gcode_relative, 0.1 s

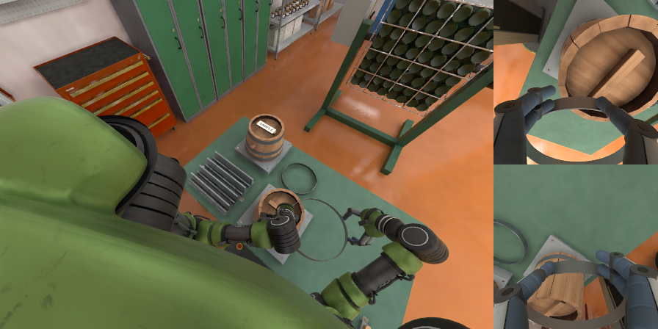R 386 -258 240, -8 15 -98, -83 -56 -2, 61, tips 0 -40 146, 12 37 147, -12 39 147. L 277 -34 234, 6 -16 -99, 95 31 1, 61, tips 0 40 146, 12 -38 147, -12 -39 147. Base. Camera 93 31 919, 44 25 -86, 50 -87 0

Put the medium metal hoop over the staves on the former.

T1 G91 G1 X-0.1 Y0.4 Z0.1 A0.0 B0.0 C0.0 S45.5
T2 G91 G1 X-0.1 Y0.4 Z0.0 A0.0 B0.0 C0.0 S45.9
M100 (base) -2.0 13.2 3.0
